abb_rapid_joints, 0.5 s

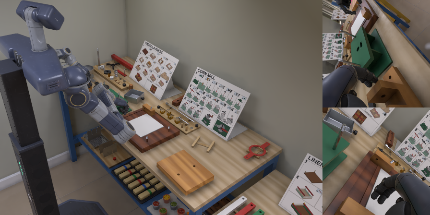R joints 18 38 -88 103 2 -91 74, 414 22 106, 2 1 -100, 100 2 2, 44, tips 15 17 124, 24 76 125, 6 77 126, -10 40 66, -21 39 59. L joints 83 68 -91 55 115 -77 -127, 437 496 96, 34 4 -94, -11 99 0, 88, tips 15 4 124, 24 -98 125, 6 -99 125, -10 -40 66, -22 -39 60. Torso joints 692. Base. Camera -373 -1354 1172, 52 66 -54, 79 -62 1
T_ROB_R: MoveAbsJ [17.9,38.4,-87.9,103.2,2.4,-91.3,73.7], vmax, fine, tool0;
T_ROB_R: g_MoveTo 44.3;
T_ROB_R: Set_thumb [14.7,17.3,124.4];
T_ROB_R: Set_index [23.6,76.5,125.1];
T_ROB_R: Set_middle [5.8,76.8,125.8];
T_ROB_R: Set_ring [-10.1,40.5,65.7];
T_ROB_R: Set_little [-21.0,38.8,59.2];
T_ROB_L: MoveAbsJ [83.2,68.1,-91.2,54.9,115.1,-76.6,-126.7], vmax, fine, tool0;
T_ROB_L: g_MoveTo 87.9;
T_ROB_L: Set_thumb [15.4,4.4,123.9];
T_ROB_L: Set_index [23.6,-98.3,125.4];
T_ROB_L: Set_middle [6.5,-98.6,125.0];
T_ROB_L: Set_ring [-10.2,-40.1,65.9];
T_ROB_L: Set_little [-21.7,-39.0,59.9];
Set_torso [692.0];
Set_base [0.0,0.0,0.0];

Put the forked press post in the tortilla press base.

T_ROB_R: MoveAbsJ [17.9,38.4,-87.9,103.2,2.4,-91.4,73.7], vmax, fine, tool0;
T_ROB_R: Set_thumb [14.6,17.4,124.4];
T_ROB_R: Set_middle [5.8,76.3,125.8];
T_ROB_R: Set_ring [-10.1,40.4,65.7];
T_ROB_R: Set_little [-20.8,38.9,59.0];
T_ROB_L: MoveAbsJ [82.5,66.5,-91.5,53.0,114.4,-75.9,-128.4], vmax, fine, tool0;
T_ROB_L: Set_thumb [15.3,5.5,124.2];
T_ROB_L: Set_index [23.5,-98.1,125.3];
T_ROB_L: Set_middle [6.2,-98.4,125.0];
T_ROB_L: Set_ring [-10.2,-40.2,65.8];
T_ROB_L: Set_little [-21.0,-39.0,60.6];
Set_base [0.0,0.1,0.0];
